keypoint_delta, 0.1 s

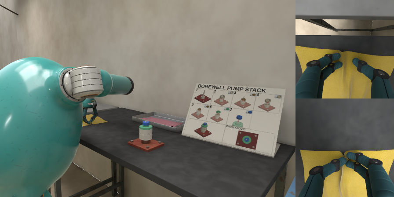R -351 340 1241, -1 100 0, -73 -1 -69, 0, tips 0 -5 139, 12 13 142, -12 9 142. L -503 339 1395, 0 100 0, 72 0 70, 26, tips 0 27 145, 12 -18 146, -12 -13 145. Base. Camera 356, 0 15 99, 100 -1 0

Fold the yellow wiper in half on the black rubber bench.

R500500500501500501501500501t500518489i500483493m500484493 L500501501483500482521500519t500482493i500514495m500510495 B500500500
